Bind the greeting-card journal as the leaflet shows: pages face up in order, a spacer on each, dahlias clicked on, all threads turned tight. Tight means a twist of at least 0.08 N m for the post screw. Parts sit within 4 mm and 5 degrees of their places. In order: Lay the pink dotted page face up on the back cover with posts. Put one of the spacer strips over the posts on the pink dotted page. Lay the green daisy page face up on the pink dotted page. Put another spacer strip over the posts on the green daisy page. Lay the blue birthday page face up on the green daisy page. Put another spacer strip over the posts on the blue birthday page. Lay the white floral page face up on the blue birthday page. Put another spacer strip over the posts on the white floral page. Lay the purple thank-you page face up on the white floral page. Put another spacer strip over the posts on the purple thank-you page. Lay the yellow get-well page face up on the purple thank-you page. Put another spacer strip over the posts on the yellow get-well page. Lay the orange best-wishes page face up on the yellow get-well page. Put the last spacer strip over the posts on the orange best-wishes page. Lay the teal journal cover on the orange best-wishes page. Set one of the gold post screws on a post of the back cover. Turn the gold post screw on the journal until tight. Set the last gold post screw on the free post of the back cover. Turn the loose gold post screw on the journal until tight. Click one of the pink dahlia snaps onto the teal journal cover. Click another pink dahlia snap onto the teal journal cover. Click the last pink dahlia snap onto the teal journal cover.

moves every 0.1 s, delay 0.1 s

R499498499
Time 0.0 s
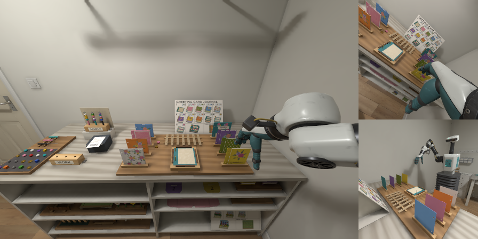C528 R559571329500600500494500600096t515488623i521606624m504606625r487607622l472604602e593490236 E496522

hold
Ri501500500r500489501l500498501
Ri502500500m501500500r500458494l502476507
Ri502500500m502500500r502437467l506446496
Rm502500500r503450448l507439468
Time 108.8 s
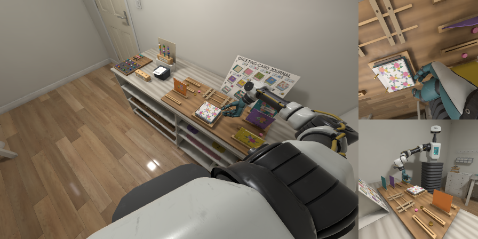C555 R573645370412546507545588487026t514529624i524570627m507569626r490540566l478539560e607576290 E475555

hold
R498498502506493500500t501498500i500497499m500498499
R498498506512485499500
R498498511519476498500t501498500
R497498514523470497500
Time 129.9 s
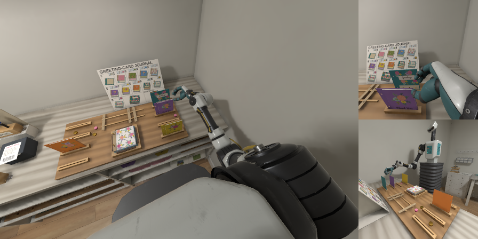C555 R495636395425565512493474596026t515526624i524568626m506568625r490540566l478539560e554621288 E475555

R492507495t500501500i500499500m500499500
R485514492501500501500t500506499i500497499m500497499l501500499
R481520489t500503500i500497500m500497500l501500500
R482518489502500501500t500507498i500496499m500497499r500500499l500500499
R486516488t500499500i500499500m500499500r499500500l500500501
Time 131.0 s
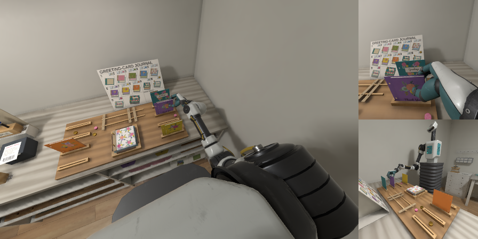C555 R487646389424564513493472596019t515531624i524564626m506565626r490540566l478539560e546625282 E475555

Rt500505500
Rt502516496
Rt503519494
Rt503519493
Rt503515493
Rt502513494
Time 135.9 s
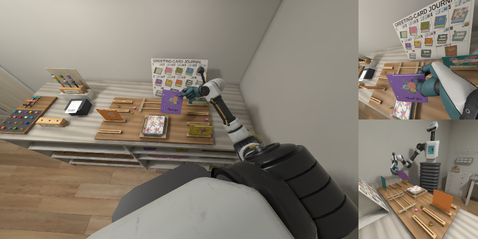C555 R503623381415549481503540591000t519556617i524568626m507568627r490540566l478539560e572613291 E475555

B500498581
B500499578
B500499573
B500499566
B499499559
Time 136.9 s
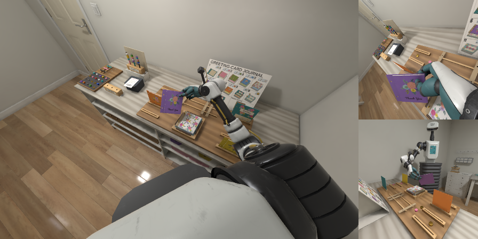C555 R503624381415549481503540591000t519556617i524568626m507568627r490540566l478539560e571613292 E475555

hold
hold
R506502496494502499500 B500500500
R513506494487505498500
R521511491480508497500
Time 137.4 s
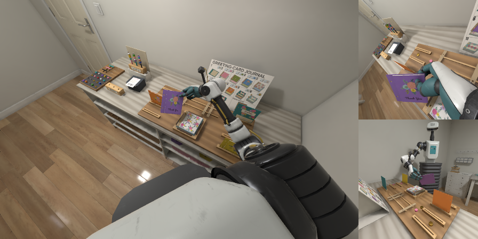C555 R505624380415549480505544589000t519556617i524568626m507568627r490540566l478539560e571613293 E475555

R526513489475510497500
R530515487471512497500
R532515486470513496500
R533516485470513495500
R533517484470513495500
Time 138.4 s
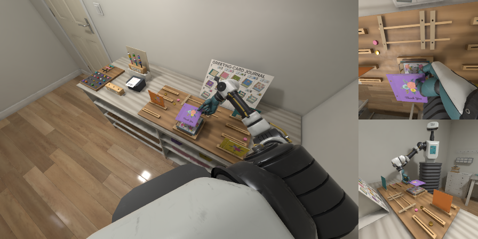C555 R532641368411539477536592516000t519556617i524569626m507568627r490540566l478539560e586602294 E475555

R503524497
R499515499
hold
hold
hold
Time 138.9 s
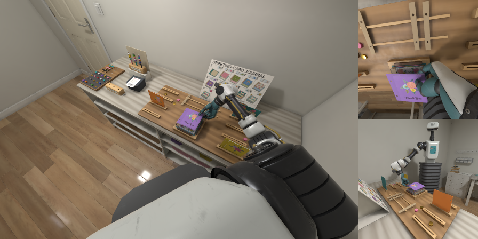C555 R533649367410538478537592509000t519556617i524569626m507568627r490540566l478539560e583605294 E475555

R499500498500500500500
R499502498499501501500
R499504498
R499504499
R499504499
R499504500
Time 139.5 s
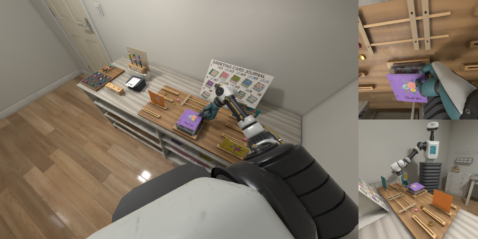C555 R533651366410537478537593508000t519556617i524569626m507568627r490540566l478539560e582606293 E475555

R499504500500500498500
R499504500499500498500
hold
hold
hold
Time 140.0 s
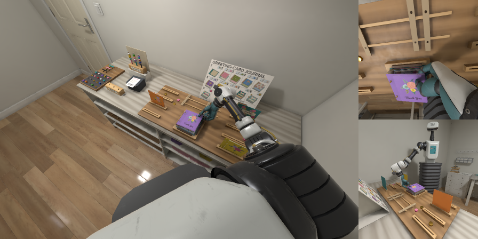C555 R533654367410539478538592507000t519556617i524569626m507568627r490540566l478539560e580607294 E475555

R498498500497500494500
R496498501494500489500
R495497501495500490500
hold
hold
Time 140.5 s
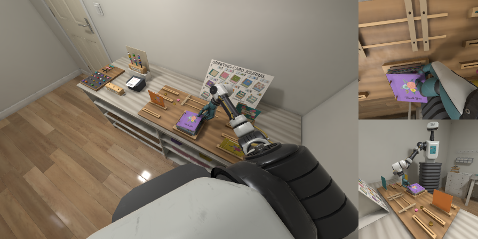C555 R533654367415546476547588502000t519556617i524569626m507568627r490540566l478539560e575609296 E475555

hold
Rt498489505i500499500m500499500
Rt499488504i500499500m500499500
Rt499488503i500501500m500499500
Rt499490502i500501500m500501500
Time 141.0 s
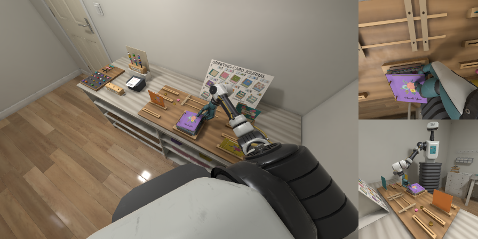C555 R533654367415547476548588502006t518547620i524568626m507567627r490540566l478539560e574609296 E475555

Rt498489502
hold
hold
hold
hold
R505499490
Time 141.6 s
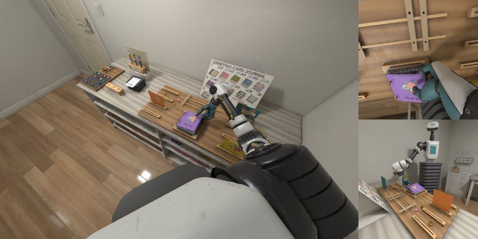C555 R533654367415547476548588502019t516535622i524569626m507568627r490540566l478539560e574609296 E475555

R510499481
R514500475
R514499475m500499500
R513494476
R511487479
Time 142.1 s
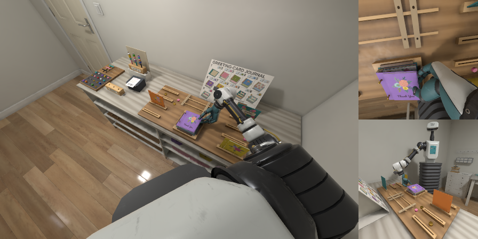C555 R537654360415547476548588502019t516534622i524569626m507568627r490540566l478539560e584606290 E475555

R507477485
R505472490t499497501
R502478494t499496502
R500489497499500500500
Rt499498501
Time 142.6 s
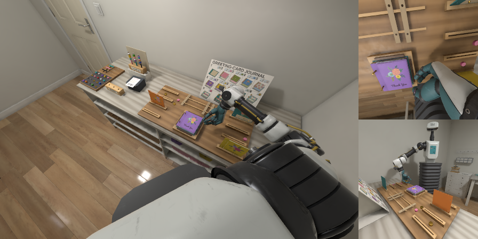C555 R541645353415547476548588502021t515532623i524569626m507568627r490540566l478539560e599593287 E475555

R499499500t499499500
hold
Rt500499500
hold
R499499501
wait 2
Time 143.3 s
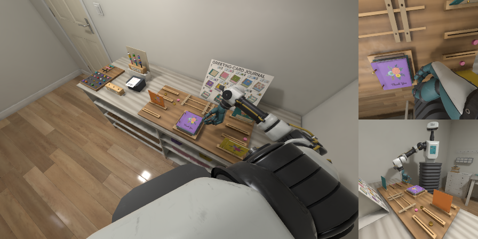C555 R540645353415546475548588501024t514529624i524569626m507568627r490540566l478539560e599593287 E475555

hold
R501500506507492501500t501497500i500498499m500499498
R503501514514482502500
R504502524522472503500t501498500m500500499
R505502529527466503500
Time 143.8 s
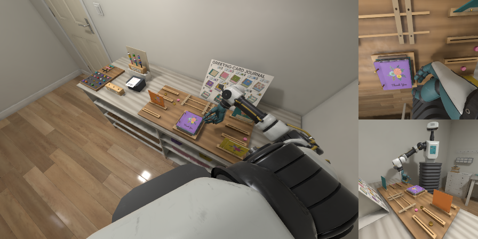C555 R541646355417548471546588513025t515527624i524567625m507566625r490540566l478539560e597594288 E475555

R505502533530461502500
R505502533532459501500
R504502534532458501500
R504503533532458500500
R504503533531458499500
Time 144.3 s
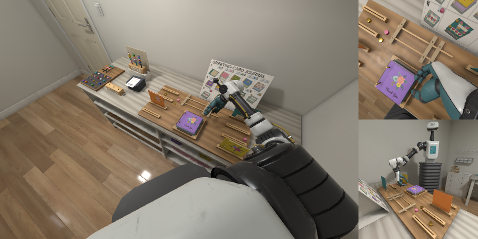C555 R545648369441564451515568572025t515527624i524567625m507567625r490540566l478539560e587601294 E475555

R503504532531458498500
R503504532531458497500
R503505531531458496500
R503506529531458495500
R502508528531458494500
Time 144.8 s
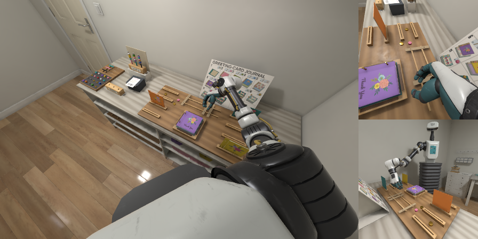C555 R549651385476589461458527587025t515527624i524567625m507567625r490540566l478539560e576603303 E475555

R502512526530460494500
R502516523528464494500
R502522515520474496500
R501525508511485497500
R500518502
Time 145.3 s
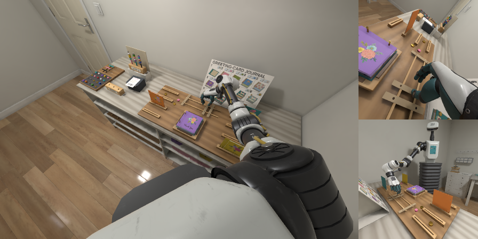C555 R551659399499600497415501553025t515527624i524567625m507567625r490540566l478539560e567601311 E475555

hold
R500499498501500500500
hold
hold
hold
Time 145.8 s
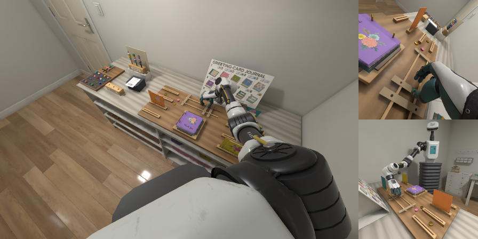C555 R552664400500600500412500548025t515527624i524567625m507567625r490540566l478539560e564600313 E475555

hold
hold
R499496498
R499496497
hold
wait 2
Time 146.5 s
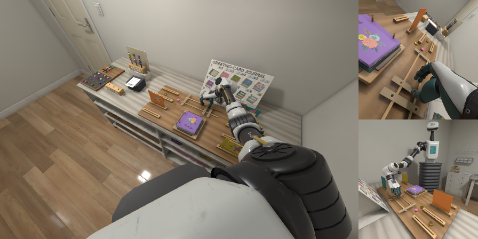C555 R552664400500600500412500548025t515527624i524567625m507567625r490540566l478539560e565601312 E475555

R503505497500502500500
R506511495500504500500
R506515495
R503513497
R500507499
R499502498
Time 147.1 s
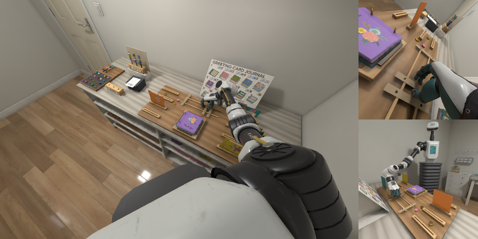C555 R554669399500600500414500551025t515527624i524567625m507567625r490540566l478539560e564601312 E475555

hold
hold
hold
Rt500505500i500496500m500495500
hold
Rt500505500i500495500m500495500
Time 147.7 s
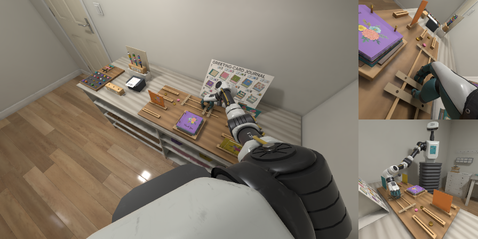C555 R554670399500600500414500551024t515528624i524566625m507566625r490540566l478539560e564601312 E475555

Rt500504500i500495500m500495500
Rt500499500i500495500m500497500
Rt500503499i499499499m500499499
Rt501510497i499498499m499497498r500501498l501500498
R500496498t501517495i499496498m499495497r500500497
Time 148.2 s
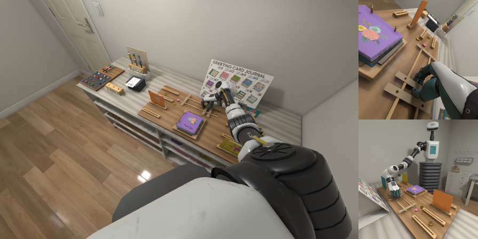C555 R554670399500600500414500551016t515530625i524560625m507561626r490540566l478539560e564601312 E475555

R500487498t501516495i499493498m499493497r500500497l501500497
R498477497r500500497
R493468495499500499500r500500497l501500497
R485466491498500498500r500500497
R471466484496499497500r500500497l500500498
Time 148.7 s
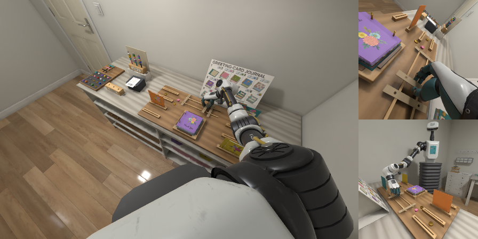C555 R553664398500600500414500551013t515533624i524562625m506561625r490540562l479539556e567602310 E475555

R459469477495499496500r500500497l500500498
R450473471495499495500
R446477467496499495500r500501498l500501498
R446481465498499496500
R447484464499500497500
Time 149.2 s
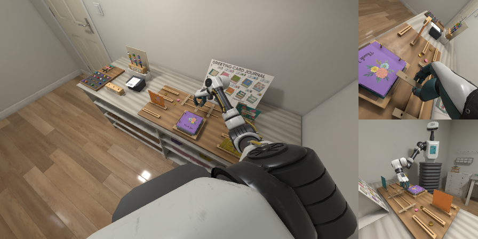C555 R534650388507600494414509550013t515533624i524561625m506561625r491540558l479540553e565609303 E475555

R448487464500501498500r499501499l500501499
R451491465
R462502472500501499500
R473512479r500501499l500501499
R486520489
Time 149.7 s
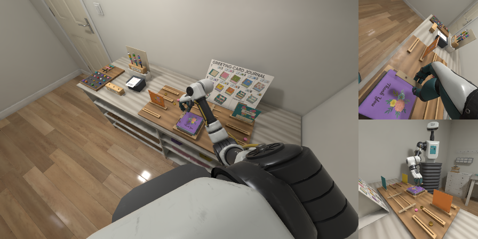C555 R512646372510599493415512551013t515533624i524562625m506561625r490541557l478541552e549620293 E475555

R494521495500500500500
R499514499
hold
R499500499
hold
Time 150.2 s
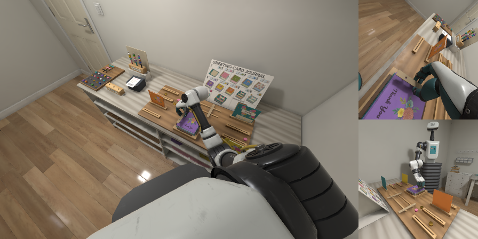C555 R508654370511599493415513551013t515533624i524561625m506561625r490542556l478542551e544622289 E475555

hold
hold
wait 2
R500499500
hold
Rt500514495i499492497m500493497r500501500
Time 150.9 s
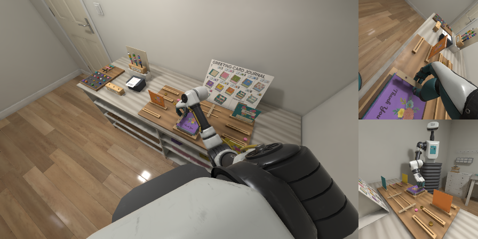C555 R508654370511599493415513551013t515533624i524561625m506561625r490542556l478542551e544622289 E475555

R499498499
hold
R499499499501499500500
R499500498501498501500
R499502498500497501500
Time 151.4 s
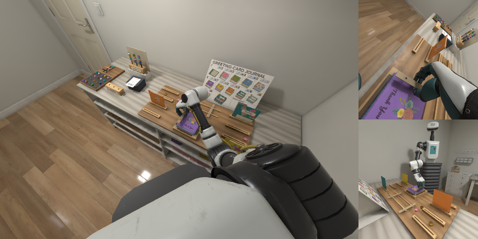C555 R508654370511599494415512551013t514533624i524560625m506561625r490543556l478542551e544622289 E475555

R500502498
R500503499
R499504499
R499503499
R499501499
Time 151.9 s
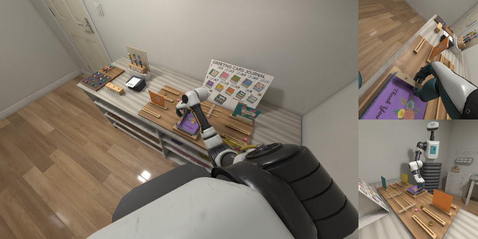C555 R508656370510599494413512549013t514533624i524560625m506561625r490543556l478542551e545622289 E475555

hold
Rt502515496
hold
hold
hold
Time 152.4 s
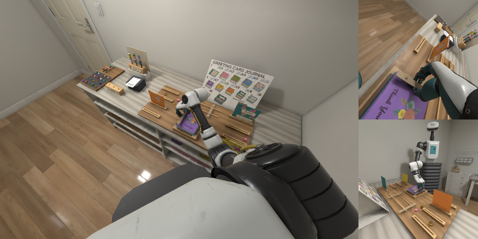C555 R508657370510599494413512549013t514532624i524560625m506561625r490543556l478542551e545622289 E475555

hold
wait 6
R499500499t503515495
R498501500
R498502500
R498502500501500500500
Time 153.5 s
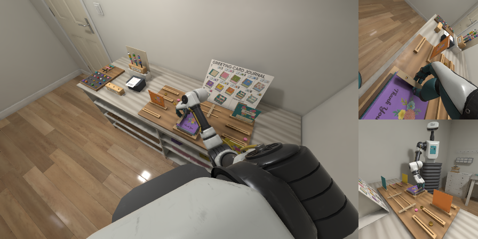C555 R508657370510599494413512549013t515533624i524561625m506561625r490543556l478542551e545622289 E475555

R499501499
hold
hold
R499499499
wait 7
R500500499
R500501498
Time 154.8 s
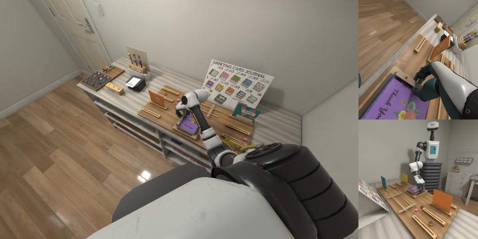C555 R508658370510599495413511549013t515533624i524561625m506561625r490543556l478542551e544623288 E475555

R500502498
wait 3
Rt500508498i499496499m500497499
Rt500499500i500499500m500499500
Rt500498500i500502500m500502500
Rt500496500i500504500m500504500
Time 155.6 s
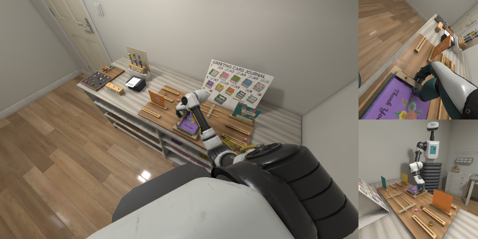C555 R508659370510599494413511549015t515531624i524561625m506561625r490543556l478542551e544623288 E475555

Rt500496500i500505500m500505500
Ri500503500
hold
Ri500499500
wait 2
R500492499
R500482499
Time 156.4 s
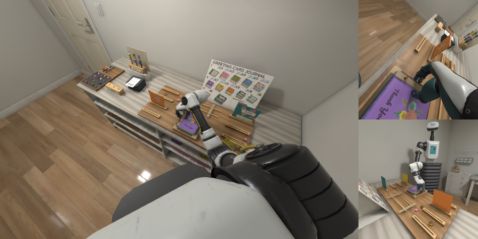C555 R508659370510599494413511549024t515527624i524565625m506566625r490543556l478542551e544623288 E475555

R499473500500503501500i500501500r500498502l500499501
R498469501501509503500t500499500i500502500m500501500r500499504l501498505
R498470502502518506500r500497505l500498504
R498472503503527511500r500499506l501498504
R499473504504534515500l501498503
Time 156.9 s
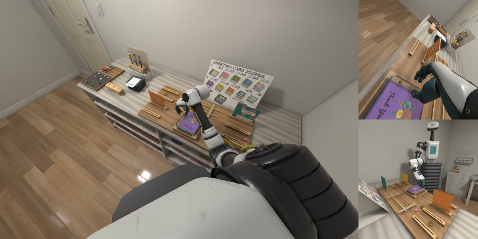C555 R507649370506600495419508558026t515526624i524567625m506567625r490541560l478540555e546622288 E475555

R499474504505537518500r500501503l501499503
R500476504505536519500r500500502
R500479503505532518500r500500502
R500484502503523514500l500500501
R499491500502512508500
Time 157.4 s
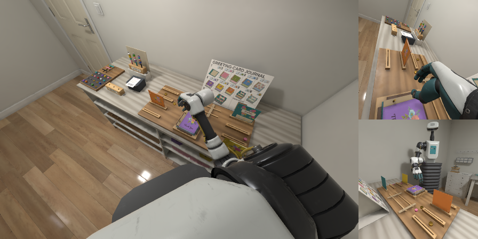C555 R506637373478597507464485592026t515526624i524567625m506567625r490540565l479539558e550626278 E475555

hold
Rl500501501
hold
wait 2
B500500498
B499500489
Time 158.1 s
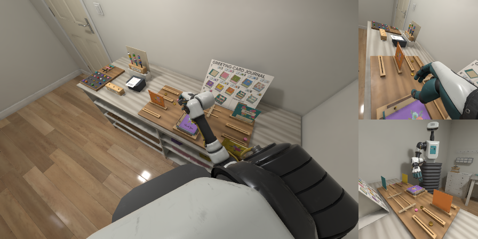C555 R506635374472595512475481595026t515526624i524567625m506567625r490540566l479539560e549626276 E475555

B497499476
R499498499 B495499463
B494499452
B493499442
B492499434
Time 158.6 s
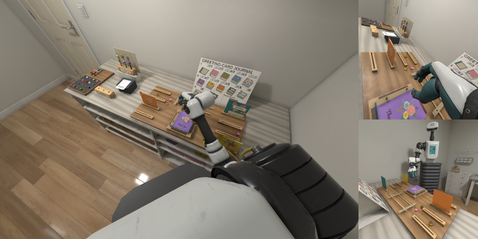C555 R506635374472595512475481595026t515526624i524567625m506567625r490540566l479539560e549626276 E475555

B491499427
B491499423
B491499420
B490499421
B490499422
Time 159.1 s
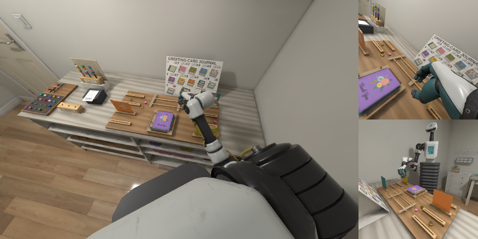C555 R506635374472595512475481595026t515526624i524567625m506567625r490540566l479539560e549626276 E475555

B491499427
B492499433
B493499442
B495499453
B496499465
